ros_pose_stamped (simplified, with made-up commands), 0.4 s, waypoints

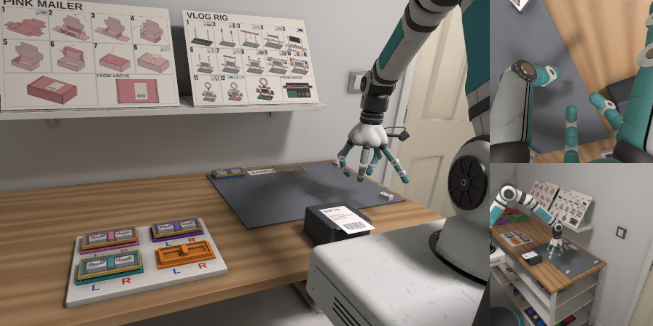R 533 -205 121, 0 1 -100, -19 98 1, 55, tips 0 -35 146, 113 -37 129, 21 29 147, -21 29 146, -113 -36 129. Base. Camera -149 446 453, 87 -36 -34, -37 -93 4
pose: {position: {x: 0.5334, y: -0.2054, z: 0.1207}, orientation: {x: -0.097, y: 0.995, z: 0.004, w: 0.001}}
gripper: {position: 0.0551}
thumb: {thumb_x: 0.0000, thumb_y: -0.0354, thumb_z: 0.1465}
index: {index_x: 0.1126, index_y: -0.0366, index_z: 0.1289}
middle: {middle_x: 0.0210, middle_y: 0.0286, middle_z: 0.1466}
ring: {ring_x: -0.0208, ring_y: 0.0290, ring_z: 0.1463}
little: {little_x: -0.1128, little_y: -0.0364, little_z: 0.1290}
base: {forward: 0.0000, left: 0.0000, turn_left: 0.000}

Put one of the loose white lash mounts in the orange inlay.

pose: {position: {x: 0.5513, y: -0.3165, z: 0.1067}, orientation: {x: -0.122, y: 0.992, z: 0.002, w: 0.002}}
gripper: {position: 0.0552}
thumb: {thumb_x: 0.0000, thumb_y: -0.0355, thumb_z: 0.1464}
index: {index_x: 0.1123, index_y: -0.0366, index_z: 0.1292}
middle: {middle_x: 0.0213, middle_y: 0.0287, middle_z: 0.1466}
ring: {ring_x: -0.0209, ring_y: 0.0291, ring_z: 0.1462}
little: {little_x: -0.1126, little_y: -0.0363, little_z: 0.1292}
base: {forward: -0.0001, left: 0.0001, turn_left: 0.000}
